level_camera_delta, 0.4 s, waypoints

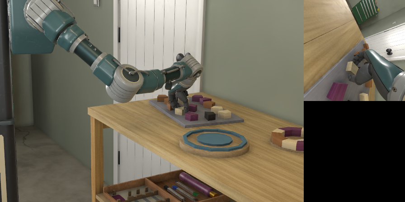R 127 530 1909, 28 94 21, -60 0 80, 38, tips 15 20 124, 24 73 125, 7 73 125, -10 40 66, -21 39 60. Base. Camera 565, 0 25 97, 100 -2 0

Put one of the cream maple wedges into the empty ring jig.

R500500500500500500488t500506500i500492500m500492500r500500500l500500500 B500500500
